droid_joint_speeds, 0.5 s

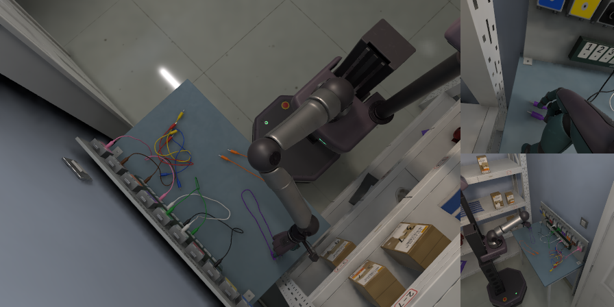R joints 2 71 51 100 61 -51 -38, 521 312 45, -1 36 -93, 94 -32 -14, 48, tips 15 4 124, 15 90 125, 6 44 74, -10 40 66, -21 39 60. Torso joints 746. Base. Camera 570 37 1497, -10 -11 -99, -74 68 0

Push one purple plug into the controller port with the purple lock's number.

[-0.01, 0.08, -0.06, -0.10, -0.06, 0.06, -0.01, 0.50, 0.000, 0.000, 0.000, 0.000, 0.000, 0.000, 0.000, 0.000, 0.000, 0.000, 0.000, 0.000, 0.000, 0.000, 0.000, 0.000, 0.000, 0.000, 0.000]
